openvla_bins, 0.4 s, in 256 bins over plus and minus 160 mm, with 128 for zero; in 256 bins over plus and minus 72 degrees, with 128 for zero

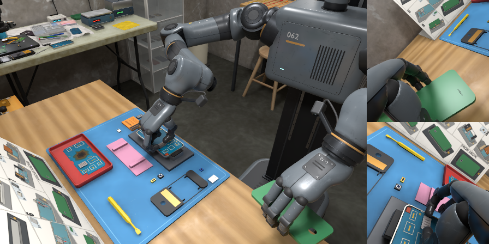R -66 67 770, 7 77 64, -85 38 -37, 7, tips 17 29 108, 25 61 109, 6 45 64, -14 43 56. L 202 162 516, 1 79 61, 89 -29 36, 67, tips 17 -6 124, 27 -90 125, 6 -90 125, -16 -90 121. Camera 1355, -1 -79 -61

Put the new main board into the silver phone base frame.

128 127 127 128 128 128 10 126 114 134 129 138 134 128 128 128 128 128 128 128 128 128 128 128 128 138 128 128 128 128 128 128 128 128 127 128 128 128
